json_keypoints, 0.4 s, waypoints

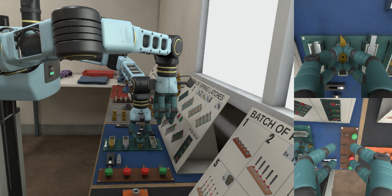R 504 -195 187, 0 0 -100, 5 -100 0, 25, tips 19 -20 131, 19 20 131, -19 20 131, -19 -21 131. L 446 -15 36, 1 0 -100, -100 0 -1, 0, tips 18 7 130, 19 -7 130, -19 -8 130, -19 7 130. Base. Camera 371 -888 419, 11 97 -24, 99 -10 4
{"right": {"points": [504.2, -194.8, 306.9, 503.2, -172.7, 186.9, 505.5, -217.2, 187.0], "thumb": [18.7, -20.4, 130.6], "index": [18.6, 20.4, 130.8], "middle": [-18.6, 20.3, 130.7], "ring": [-18.6, -21.0, 130.6]}, "left": {"points": [444.9, -14.8, 156.3, 436.5, -15.4, 36.2, 456.5, -15.4, 36.4], "thumb": [18.5, 6.9, 130.0], "index": [18.6, -7.5, 129.9], "middle": [-18.6, -7.6, 129.8], "ring": [-18.6, 7.0, 129.6]}, "base": [0.0, 0.0, 0.000]}

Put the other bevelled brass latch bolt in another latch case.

{"right": {"points": [464.9, -181.1, 277.7, 456.2, -166.4, 157.7, 473.7, -195.8, 157.7], "thumb": [18.7, -15.4, 130.6], "index": [18.6, 15.3, 130.8], "middle": [-18.6, 15.3, 130.7], "ring": [-18.6, -15.9, 130.6]}, "left": {"points": [445.1, -12.5, 168.3, 421.0, -13.1, 48.0, 472.2, -12.9, 48.7], "thumb": [18.5, 23.2, 131.1], "index": [18.6, -23.5, 131.0], "middle": [-18.6, -24.5, 131.1], "ring": [-18.6, 23.2, 131.5]}, "base": [-0.1, 0.0, 0.000]}
